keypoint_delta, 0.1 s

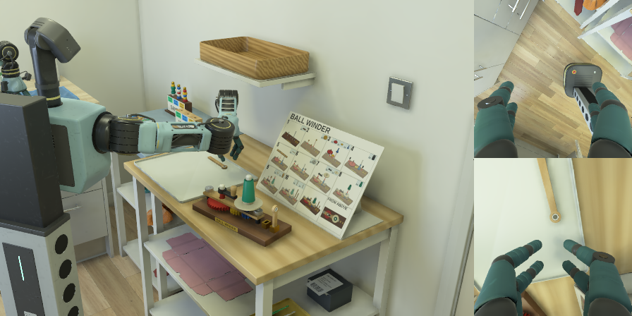R -34 741 1733, -2 100 0, 94 2 33, 31, tips 18 -24 131, 19 23 132, -19 23 131, -19 -23 131. L -798 574 1745, 0 100 0, 94 0 -34, 112, tips 19 66 131, 19 -66 131, -19 -66 131, -19 66 131. Base. Camera 1620, 0 40 92, 100 0 0

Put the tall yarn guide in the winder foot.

R472522562508501487505499513i500500500m500500500r500500500 L500500500500500500500500500 B500500500
